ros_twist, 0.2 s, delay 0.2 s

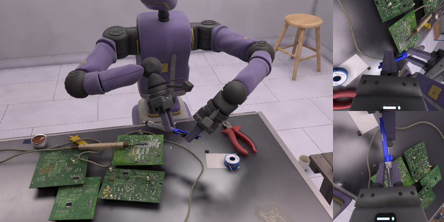R 416 -36 160, 54 20 -81, 76 -53 37, 16. L 469 13 155, -4 -65 -76, -66 -56 51, 0. Camera 1182 -161 735, -82 12 -56, 16 99 -2

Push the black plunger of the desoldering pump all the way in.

right_twist: {linear: {x: 0.000, y: 0.000, z: 0.000}, angular: {x: 0.00, y: 0.00, z: 0.00}}
right_gripper: {position: 0.000}
left_twist: {linear: {x: -0.031, y: -0.041, z: 0.000}, angular: {x: 0.00, y: 0.00, z: 0.00}}
left_gripper: {position: 0.000}
